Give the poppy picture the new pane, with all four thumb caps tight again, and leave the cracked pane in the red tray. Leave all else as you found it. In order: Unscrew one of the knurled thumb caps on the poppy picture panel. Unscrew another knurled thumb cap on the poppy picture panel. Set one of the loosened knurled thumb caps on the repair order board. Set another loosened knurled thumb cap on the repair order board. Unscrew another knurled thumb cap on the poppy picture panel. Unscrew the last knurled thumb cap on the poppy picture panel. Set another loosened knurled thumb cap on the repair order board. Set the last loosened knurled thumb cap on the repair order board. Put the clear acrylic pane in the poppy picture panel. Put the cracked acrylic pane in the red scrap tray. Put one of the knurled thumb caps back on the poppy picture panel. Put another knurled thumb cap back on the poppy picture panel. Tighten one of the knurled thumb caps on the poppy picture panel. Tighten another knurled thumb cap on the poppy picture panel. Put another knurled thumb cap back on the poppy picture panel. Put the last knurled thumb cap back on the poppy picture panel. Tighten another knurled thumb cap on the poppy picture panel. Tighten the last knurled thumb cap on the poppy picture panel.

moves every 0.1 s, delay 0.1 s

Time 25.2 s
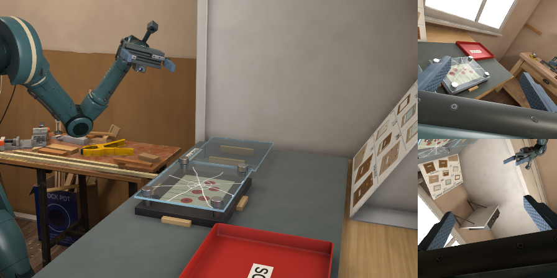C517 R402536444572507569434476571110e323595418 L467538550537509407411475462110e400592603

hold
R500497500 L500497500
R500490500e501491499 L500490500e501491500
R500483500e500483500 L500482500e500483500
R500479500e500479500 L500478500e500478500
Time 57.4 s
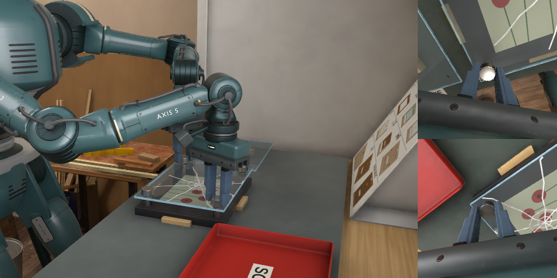C517 R510592456500600500418500557024e438556441 L490593517500600500428500430023e482535592

R500500500500441500500 L500500500501441499500
R500500500500441499500 L500500500501441499500
R500500500501441500500 L500500500501441499500
R500500500501441500500 L500500499501441500500
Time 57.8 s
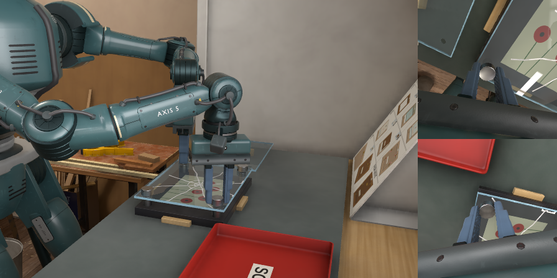C517 R509592456500600500407500463024e438552437 L490593517500600500519500402023e481538592

R500500500501441499500 L500500499501441500500e500502498
R500500500501440499500 L500500499501440500500
R500500500501441500500 L500500499501441500500
R501500500501441500500 L500500499500441500500
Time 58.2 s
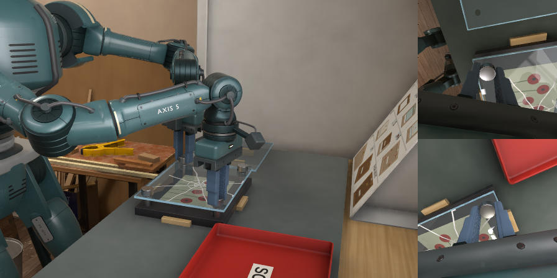C517 R509592456500600500470500405024e438550434 L490593517500600500588500452023e481540592

R501500500501441500500e500491494 L500500499500441499500
R501500500501441499500 L500500499501441499500
R500500500501441499500 L500500499500441500500
R500500500501441500500 L500500499500441499500e499505499
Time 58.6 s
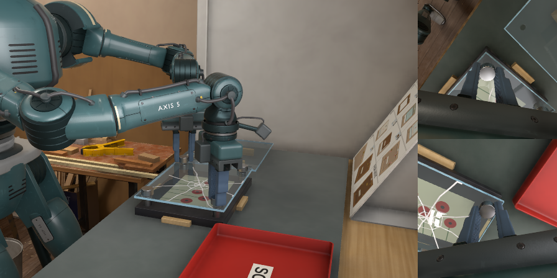C517 R509592456500600499546499411024e439547433 L490593517500600500596500528023e480542592

R500500501501442500500 L501500499500442499500
R500500501501442500500 L501500499500442499500
R500500501501440500500 L501500499501440499500
R500500501501441500500 L501500499501441499500
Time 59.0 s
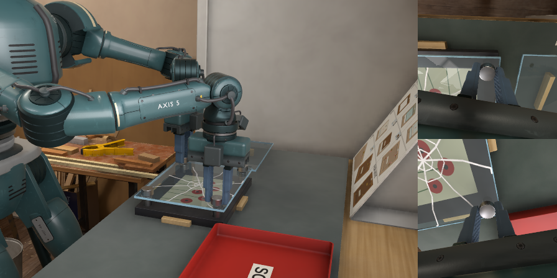C517 R509592456500600500599500490024e439544431 L489593517500600500529500596023e479546591

R500500501501441500500e501492497 L501500499501441499500e498506498
R500500501501441500500 L501500499500441499500
R500500501501441500500 L501500499500441499500
R500500501501441500500 L501500499501441499500
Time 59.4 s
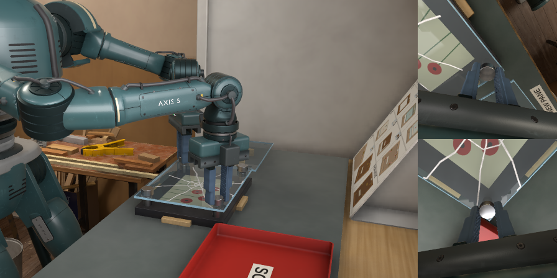C517 R510592456500600500578500563024e439542430 L489593517500600500453500589023e478548591

R500500501501454500500 L501500500501455499500
R500500501501478500500 L501500500500478500500
hold
hold
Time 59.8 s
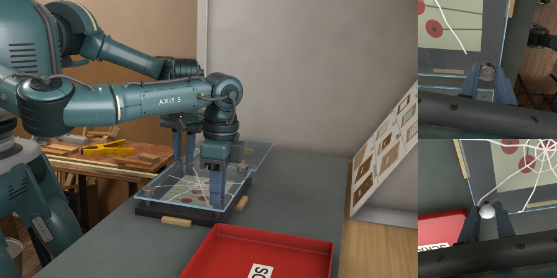C517 R510592456500600499525501597024e439541430 L490593517500600500410500543023e477552590

R500500500501500500512 L500500500500500500512
hold
hold
R500500500
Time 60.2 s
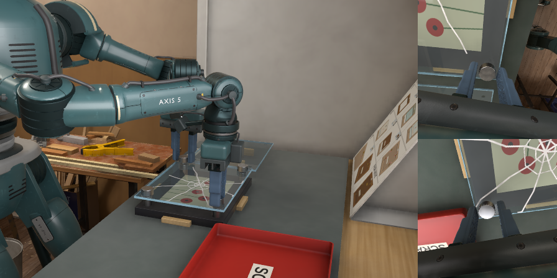C517 R510592456500600500525500597036e439541430 L490593517500600500410500543035e477552590

R500500500500504500500 L500500500500504500500e502495501
R500500500500525500500 L500500500500525500500
R500500500499547500500 L500500500500547500500
R500500500499556500500e500502501 L500500500499557500500
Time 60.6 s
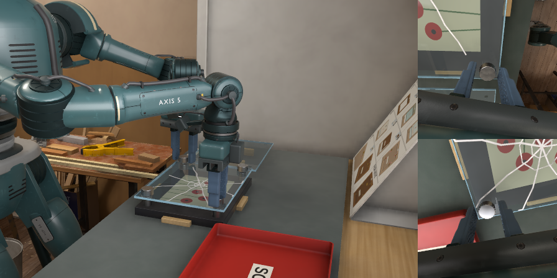C517 R510592456500600500549500587036e439542430 L490593517500600500423500564035e478550591

R500501500499559501500 L500500500499559501500
R500500500500559501500 L500500500500558501500
R500500500500559500500 L500500500500559500500
R500500499499559500500 L500500500500559500500e503490502
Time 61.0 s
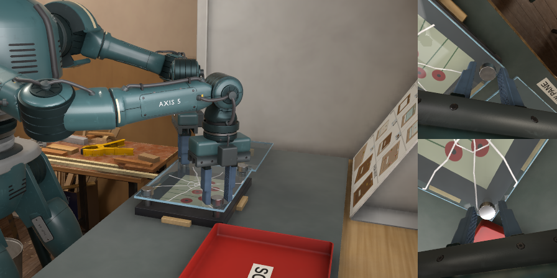C517 R510592456500600500596500529036e439543431 L490593517500600500490500599035e479547591

R500500500499559501500 L500500500500559501500
R500500500499559501500e500503503 L500500500500559501500
R500500500499559500500 L500500500499559501500
R500500500499559500500 L500500500499559501500
